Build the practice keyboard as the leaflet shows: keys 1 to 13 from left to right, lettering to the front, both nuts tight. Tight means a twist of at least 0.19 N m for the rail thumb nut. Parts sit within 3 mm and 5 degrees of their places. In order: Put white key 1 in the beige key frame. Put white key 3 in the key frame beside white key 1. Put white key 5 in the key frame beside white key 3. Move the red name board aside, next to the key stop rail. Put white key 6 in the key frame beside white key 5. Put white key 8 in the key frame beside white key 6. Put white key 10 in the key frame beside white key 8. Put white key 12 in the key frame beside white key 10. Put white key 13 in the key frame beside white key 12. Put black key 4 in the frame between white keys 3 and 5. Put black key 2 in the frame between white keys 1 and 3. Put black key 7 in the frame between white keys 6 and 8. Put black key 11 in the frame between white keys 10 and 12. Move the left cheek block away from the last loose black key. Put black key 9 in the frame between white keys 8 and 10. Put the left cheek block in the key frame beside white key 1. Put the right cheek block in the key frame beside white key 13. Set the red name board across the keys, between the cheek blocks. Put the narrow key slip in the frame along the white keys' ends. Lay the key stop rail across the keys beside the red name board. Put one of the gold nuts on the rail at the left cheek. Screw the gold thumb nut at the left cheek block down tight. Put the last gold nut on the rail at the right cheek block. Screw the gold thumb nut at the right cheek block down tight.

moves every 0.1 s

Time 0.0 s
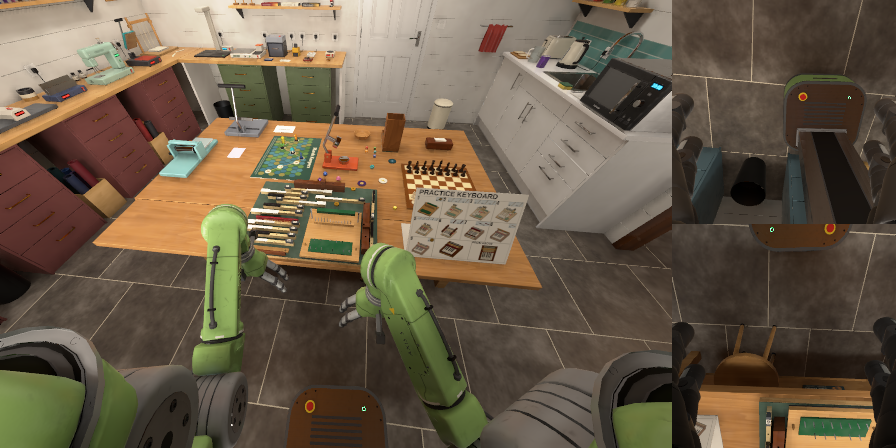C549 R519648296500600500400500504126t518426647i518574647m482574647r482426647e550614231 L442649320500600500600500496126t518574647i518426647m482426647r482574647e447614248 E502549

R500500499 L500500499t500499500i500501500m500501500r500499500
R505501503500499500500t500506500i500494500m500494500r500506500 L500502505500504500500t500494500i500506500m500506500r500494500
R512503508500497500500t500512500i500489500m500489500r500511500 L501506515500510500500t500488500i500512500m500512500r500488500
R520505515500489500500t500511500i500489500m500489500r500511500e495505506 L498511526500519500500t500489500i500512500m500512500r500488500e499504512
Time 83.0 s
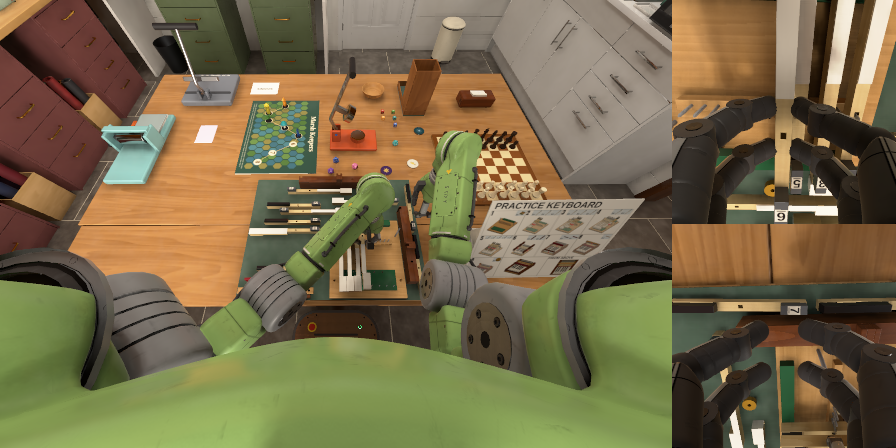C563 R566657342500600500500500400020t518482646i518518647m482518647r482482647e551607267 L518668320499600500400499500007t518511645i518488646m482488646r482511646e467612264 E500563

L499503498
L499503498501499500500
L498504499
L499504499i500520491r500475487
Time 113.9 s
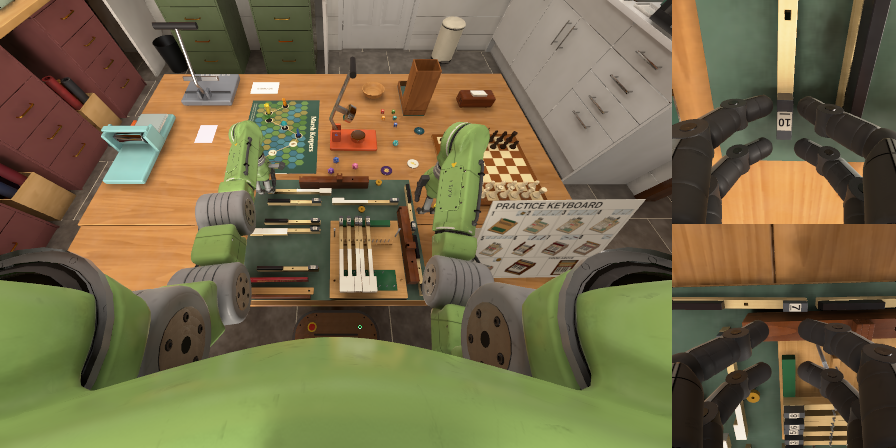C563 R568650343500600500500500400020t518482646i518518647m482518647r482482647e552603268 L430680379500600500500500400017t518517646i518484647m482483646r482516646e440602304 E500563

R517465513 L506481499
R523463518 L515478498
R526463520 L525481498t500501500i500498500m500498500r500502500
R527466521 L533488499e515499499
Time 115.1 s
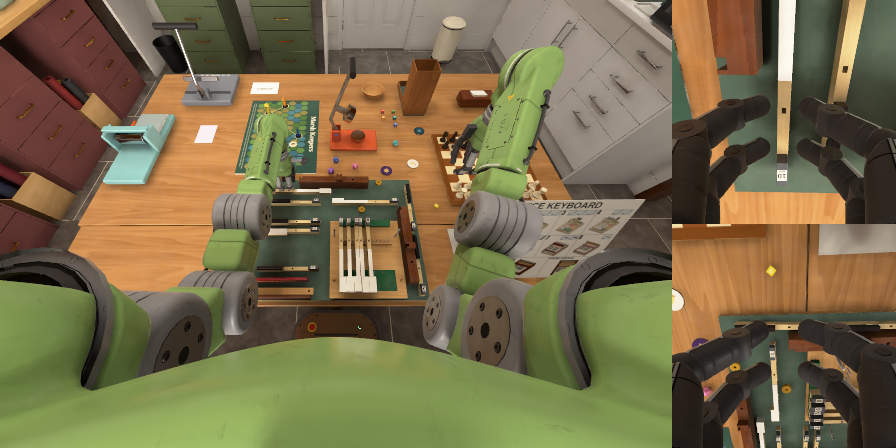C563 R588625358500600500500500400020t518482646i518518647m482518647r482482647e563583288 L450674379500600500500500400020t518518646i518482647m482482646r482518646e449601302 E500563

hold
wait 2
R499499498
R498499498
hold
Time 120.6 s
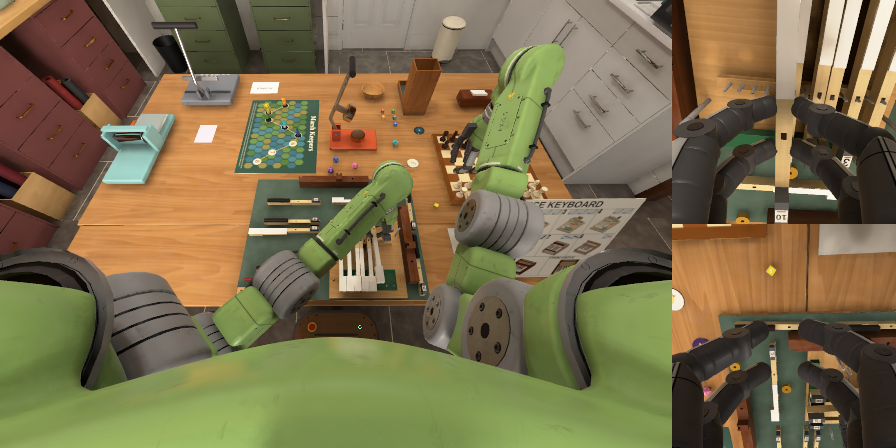C563 R587624359500600500500500400020t518482646i518518647m482518647r482482647e562582289 L527662324500600500400500494007t518511646i518489646m482488646r482511646e474606269 E500563

L512512490
L505514495500501499500
L501509497
L500502498
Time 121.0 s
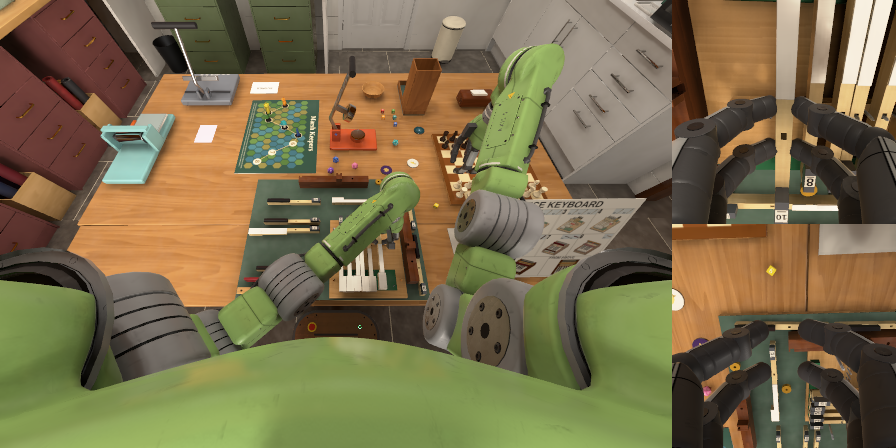C563 R587624359500600500500500400020t518482646i518518647m482518647r482482647e562582288 L532667320500600500400500500007t518511646i518489646m482488646r482511646e475608268 E500563

hold
L499499499
hold
L499501499
L498503499
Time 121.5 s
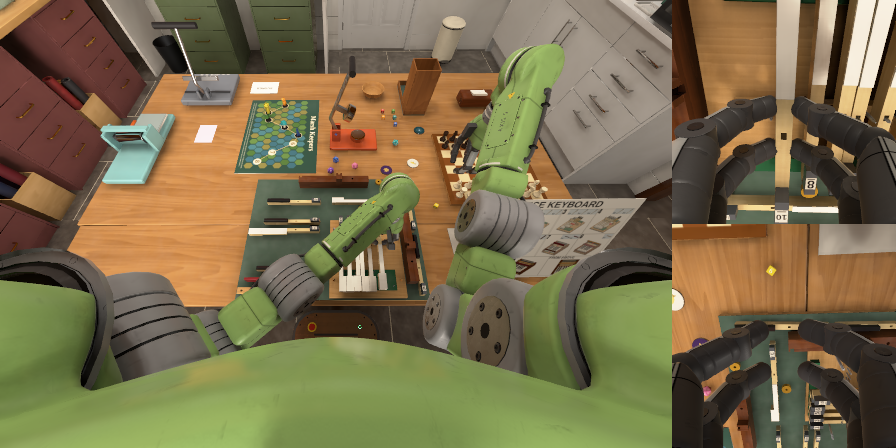C563 R587624359500600500500500400020t518482646i518518647m482518647r482482647e562582288 L532668320500600500400500500007t518511646i518489646m482488646r482511646e475609268 E500563

L498504499
L498503500500500501500
L499503500
L499504499501500500500
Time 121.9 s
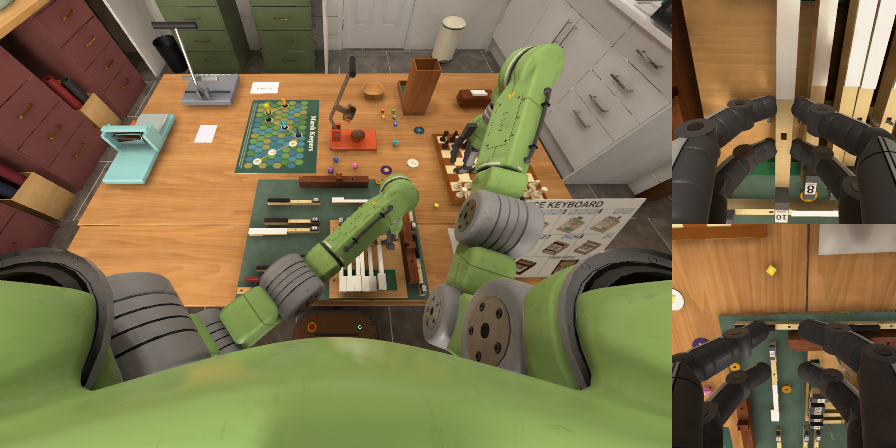C563 R587624359500600500500500400020t518482646i518518647m482518647r482482647e562582288 L532670320499600500400499500007t518511646i518489646m482488646r482511646e475609268 E500563

L499506498
L499505498
L499504499
L499504499
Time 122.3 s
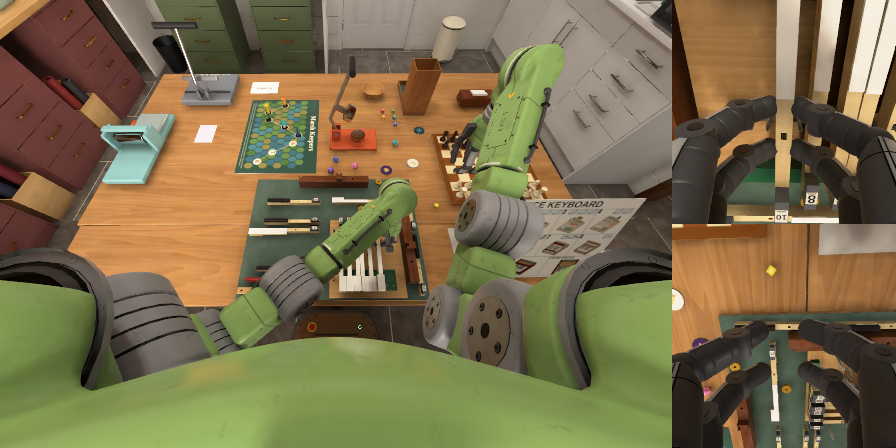C563 R587624359500600500500500400020t518482646i518518647m482518647r482482647e562582288 L532672320499600500400499500007t518511646i518489646m482488646r482511646e475610268 E500563

L499503499501500500500
L500503499
L499502499
hold
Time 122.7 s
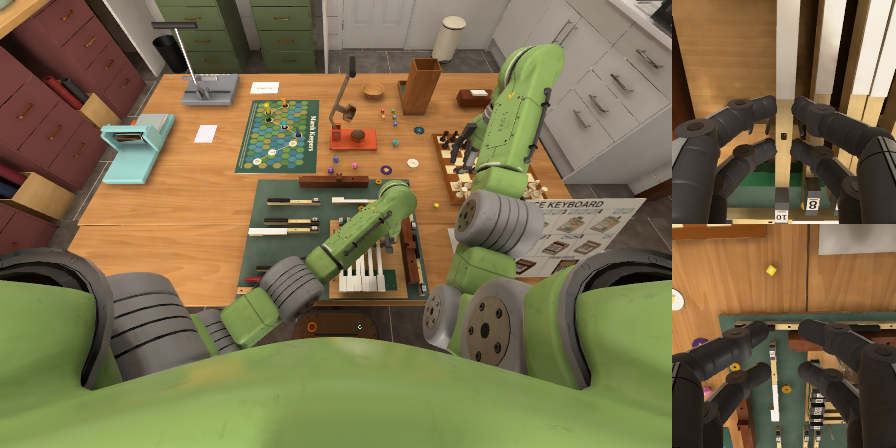C563 R587624359500600500500500400020t518482646i518518647m482518647r482482647e562582288 L532674320499600501400499500007t518511646i518489646m482488646r482511646e475611268 E500563

hold
Lt500485493i500522489m500521490r500479489
Lt500492497i500511496m500510496r500489496
L499500499t500501500i500500501m500500501r500500501
Li500499500m500499500r500501500
Lt500502500i500499500m500499500r500501500
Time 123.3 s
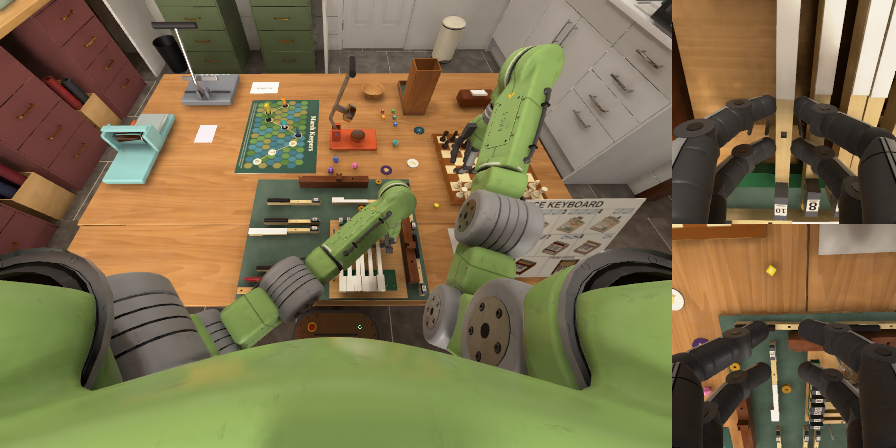C563 R587624359500600500500500400020t518482646i518518647m482518647r482482647e562582288 L532674320499600501400499500010t518513647i518487647m482487647r482513647e475611268 E500563

Lt500502500i500498499m500498499r500502499
hold
Li500498500
L499499499t500501500i500498500r500502500
Lt500501500m500499500
hold
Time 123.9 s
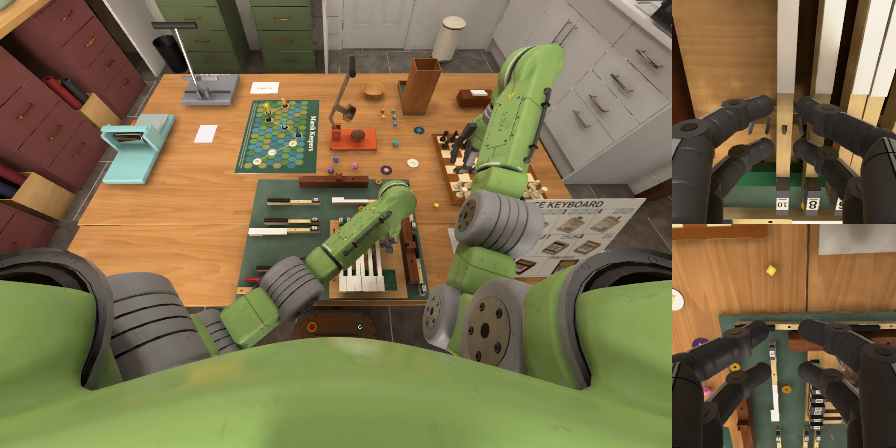C563 R587624359500600500500500400020t518482646i518518647m482518647r482482647e562582289 L532674320499600501400499500016t518516647i518484646m482484646r482516646e475611268 E500563

Li500499500m500499501
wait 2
R495501500500505500500 L499493499
R489505501500512500500 L499484499
R482509503500521500500 L493475501
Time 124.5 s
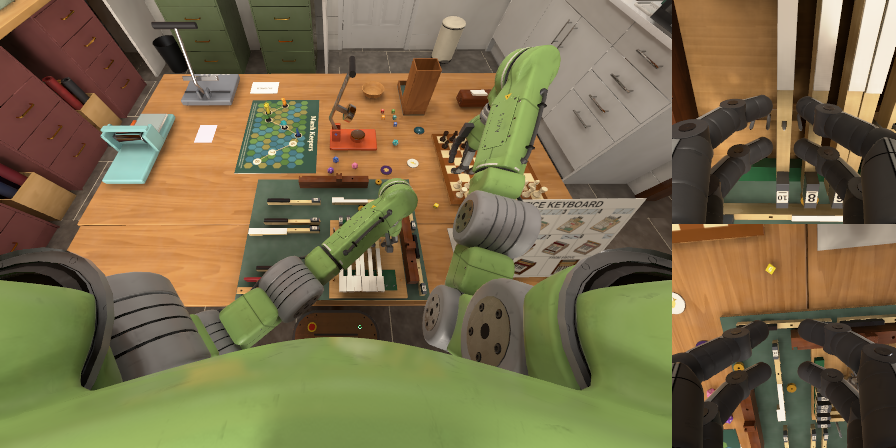C563 R586625359500600500492500400020t518482646i518518647m482518647r482482647e561583289 L532671320499600501400499500017t518516647i518484646m482484647r482516646e475610268 E500563

R476513504500529500500 L483470504
R471517505500535500500 L469474508
R469520505500538500500e488520502 L456483513e490495499
R468521505500540500500e493509501 L449491515e478503497
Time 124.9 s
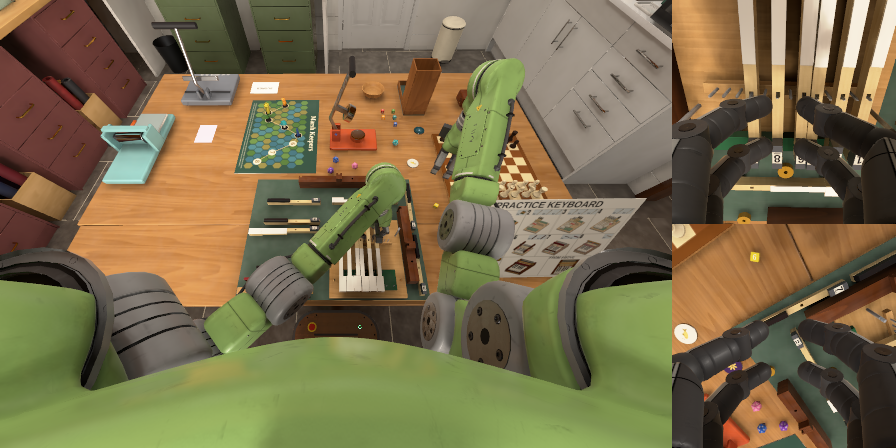C563 R575632362500600500447500415020t518482646i518518647m482518647r482482647e557591290 L521661324500600501400500500017t518516647i518483647m482484647r482516646e469607266 E500563

R469523505500541500500 L447493515
R470522504500541500500 L447494515
R471523503500541500500 L448494516
R474521502501540500500 L448494516499500500500
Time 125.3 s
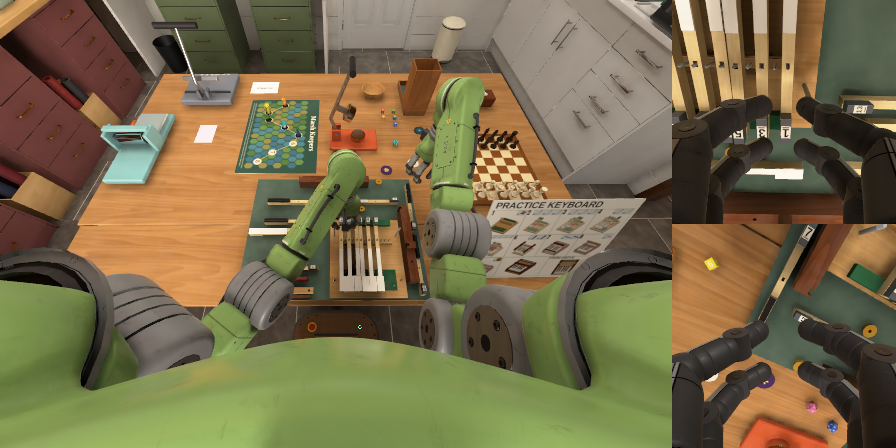C563 R563642364500600499409500459020t518482646i518518647m482518647r482482647e553599290 L500658330500600501400500500017t518516647i518483647m482484647r482516646e460608264 E500563

R478518502501540500500 L448494515
R481516501500541500500 L449493515
R482516501500541500500 L450494514
R482517500501541500500 L455495513
